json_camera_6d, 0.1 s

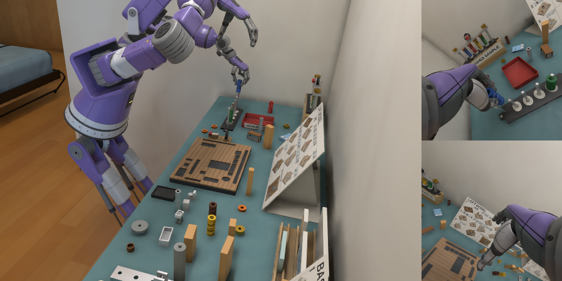R 86 -338 1166, -6 88 47, 96 17 -21, 96, tips 15 -12 123, 21 106 124, 4 106 125, -13 107 122. L 147 -300 1807, -6 88 47, -96 -18 21, 14, tips 15 -33 123, 24 -63 125, 5 -63 124, -10 -43 56. Base. Camera 1552, 6 -88 -47
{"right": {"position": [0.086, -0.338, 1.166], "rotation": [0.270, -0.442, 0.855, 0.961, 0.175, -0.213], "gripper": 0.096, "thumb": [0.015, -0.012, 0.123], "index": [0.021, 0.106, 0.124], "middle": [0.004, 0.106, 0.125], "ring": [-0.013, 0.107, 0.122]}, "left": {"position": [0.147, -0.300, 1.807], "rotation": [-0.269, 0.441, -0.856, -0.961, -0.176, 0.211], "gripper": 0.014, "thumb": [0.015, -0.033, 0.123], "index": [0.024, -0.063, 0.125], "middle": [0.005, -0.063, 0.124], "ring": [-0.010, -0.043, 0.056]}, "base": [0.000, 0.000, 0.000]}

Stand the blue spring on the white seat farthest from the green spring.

{"right": {"position": [0.085, -0.338, 1.167], "rotation": [0.270, -0.443, 0.855, 0.961, 0.175, -0.213], "gripper": 0.096, "thumb": [0.015, -0.012, 0.123], "index": [0.021, 0.106, 0.124], "middle": [0.004, 0.106, 0.125], "ring": [-0.013, 0.107, 0.122]}, "left": {"position": [0.145, -0.295, 1.803], "rotation": [-0.269, 0.441, -0.856, -0.962, -0.176, 0.211], "gripper": 0.000, "thumb": [0.018, -0.060, 0.112], "index": [0.022, -0.049, 0.120], "middle": [0.005, -0.049, 0.118], "ring": [-0.010, -0.043, 0.055]}, "base": [0.000, 0.000, 0.000]}
